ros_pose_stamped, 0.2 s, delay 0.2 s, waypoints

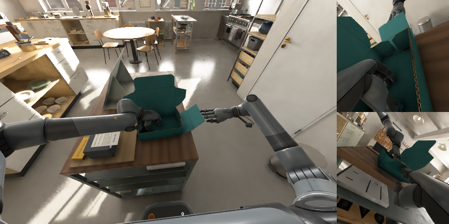R 526 -298 866, 7 42 -91, 18 89 42, 48, tips 28 82 94, 33 142 97, 6 151 104, -22 146 95. L 524 43 879, 0 0 -100, -54 84 0, 43, tips 17 -17 123, 26 -77 125, 6 -77 125, -15 -77 121. Base. Camera 127 -8 1411, 69 -6 -72, -9 -100 0
right_pose: {position: {x: 0.5260, y: -0.2982, z: 0.8660}, orientation: {x: 0.097, y: 0.971, z: 0.216, w: 0.016}}
right_gripper: {position: 0.0482}
right_thumb: {thumb_x: 0.0281, thumb_y: 0.0820, thumb_z: 0.0937}
right_index: {index_x: 0.0333, index_y: 0.1424, index_z: 0.0969}
right_middle: {middle_x: 0.0056, middle_y: 0.1509, middle_z: 0.1044}
right_ring: {ring_x: -0.0221, ring_y: 0.1460, ring_z: 0.0952}
left_pose: {position: {x: 0.5238, y: 0.0426, z: 0.8790}, orientation: {x: 0.279, y: -0.960, z: 0.002, w: 0.001}}
left_gripper: {position: 0.0431}
left_thumb: {thumb_x: 0.0167, thumb_y: -0.0171, thumb_z: 0.1234}
left_index: {index_x: 0.0262, index_y: -0.0767, index_z: 0.1249}
left_middle: {middle_x: 0.0056, middle_y: -0.0768, middle_z: 0.1247}
left_ring: {ring_x: -0.0153, ring_y: -0.0773, ring_z: 0.1210}
base: {forward: 0.0000, left: 0.0000, turn_left: 0.000}

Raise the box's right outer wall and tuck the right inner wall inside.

right_pose: {position: {x: 0.5396, y: -0.2593, z: 0.9060}, orientation: {x: 0.022, y: 0.976, z: 0.218, w: 0.000}}
right_gripper: {position: 0.0495}
right_thumb: {thumb_x: 0.0282, thumb_y: 0.0821, thumb_z: 0.0930}
right_index: {index_x: 0.0331, index_y: 0.1428, index_z: 0.0965}
right_middle: {middle_x: 0.0056, middle_y: 0.1549, middle_z: 0.0994}
right_ring: {ring_x: -0.0219, ring_y: 0.1472, ring_z: 0.0936}
left_pose: {position: {x: 0.5224, y: 0.0449, z: 0.8649}, orientation: {x: 0.280, y: -0.960, z: -0.003, w: 0.006}}
left_gripper: {position: 0.0453}
left_thumb: {thumb_x: 0.0177, thumb_y: -0.0161, thumb_z: 0.1244}
left_index: {index_x: 0.0263, index_y: -0.0789, index_z: 0.1254}
left_middle: {middle_x: 0.0056, middle_y: -0.0780, middle_z: 0.1253}
left_ring: {ring_x: -0.0154, ring_y: -0.0777, ring_z: 0.1211}
base: {forward: 0.0004, left: 0.0000, turn_left: 0.000}
